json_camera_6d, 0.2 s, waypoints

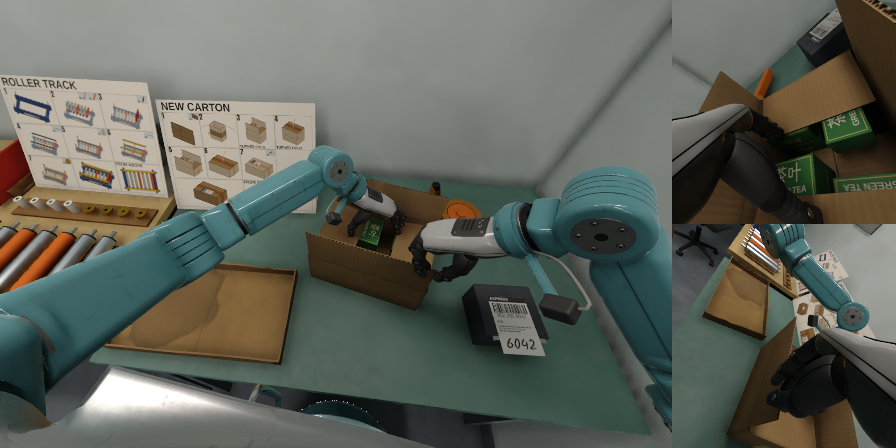R 152 77 432, 0 62 79, -85 -41 33, 7, tips 15 36 124, 21 58 126, 4 58 126. L 92 17 654, -1 61 79, -99 8 -7, 96, tips 17 8 122, 21 -106 124, 4 -108 125. Base. Head 12 52. Camera 624, 0 -62 -79
{"right": {"position": [0.152, 0.077, 0.432], "rotation": [-0.528, 0.670, -0.521, -0.849, -0.414, 0.328], "gripper": 0.007, "thumb": [0.015, 0.036, 0.124], "index": [0.021, 0.058, 0.126], "middle": [0.004, 0.058, 0.126]}, "left": {"position": [0.092, 0.017, 0.654], "rotation": [0.102, 0.787, -0.608, -0.995, 0.075, -0.070], "gripper": 0.096, "thumb": [0.017, 0.008, 0.122], "index": [0.021, -0.106, 0.124], "middle": [0.004, -0.108, 0.125]}, "base": [0.000, 0.000, 0.000], "head": [0.210, 0.908]}

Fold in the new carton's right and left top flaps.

{"right": {"position": [0.119, 0.081, 0.439], "rotation": [-0.640, 0.607, -0.472, -0.769, -0.503, 0.396], "gripper": 0.007, "thumb": [0.015, 0.036, 0.125], "index": [0.021, 0.058, 0.126], "middle": [0.004, 0.058, 0.126]}, "left": {"position": [0.095, 0.012, 0.647], "rotation": [0.030, 0.787, -0.616, -1.000, 0.024, -0.019], "gripper": 0.095, "thumb": [0.020, 0.008, 0.122], "index": [0.021, -0.106, 0.124], "middle": [0.004, -0.113, 0.123]}, "base": [0.000, 0.000, 0.000], "head": [0.192, 0.897]}
